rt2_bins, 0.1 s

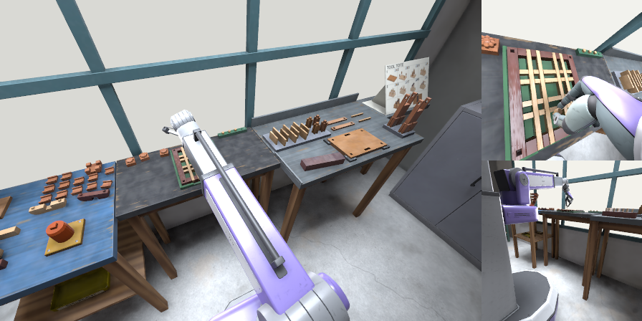R 695 55 894, -20 20 -96, 68 -68 -29, 0, tips 15 36 122, 16 61 122, 7 33 71, -8 29 64, -17 31 57. Base. Camera 32 138 1487, 67 -30 -68, -41 -91 0

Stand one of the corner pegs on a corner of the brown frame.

0 119 142 127 130 130 128 255 128 128 128 128 128 128 128 128 128 128 128 128 128 128 128 128 128 128
